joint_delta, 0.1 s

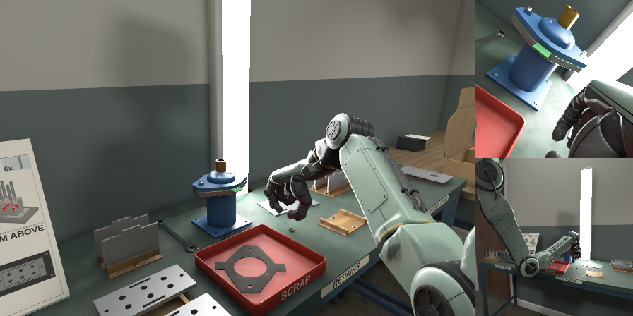R joints 12 16 101 20 -82 -28, 658 -33 49, 5 2 -100, 94 34 6, 6, tips 22 38 128, 24 75 131, 7 52 89, -13 49 79. Torso joints 667. Base. Camera 54 292 396, 91 -30 -28, -32 -95 0

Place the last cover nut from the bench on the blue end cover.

R520494476520511460501t501500500i500500500m500500500r500500500 B500500500
